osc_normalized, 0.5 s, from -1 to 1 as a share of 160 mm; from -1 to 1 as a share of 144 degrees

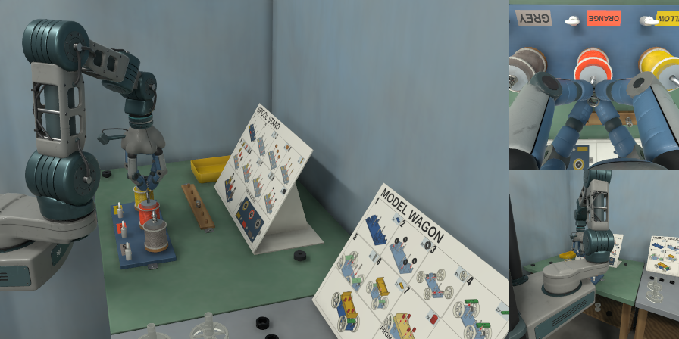R 345 217 944, 1 2 -100, 49 87 2, 10, tips 0 -15 156, 15 0 156, 0 14 156, -15 0 156. Base. Camera 579 -1131 1544, 3 92 -39, 100 -4 0

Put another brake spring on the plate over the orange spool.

[0.000, 0.000, -0.077, 0.000, 0.000, 0.000, 1.00, 0.000, -0.007, 0.006, 0.006, 0.000, 0.004, 0.000, 0.007, 0.003, -0.007, 0.000, 0.004, 0.000, 0.000, 0.000]
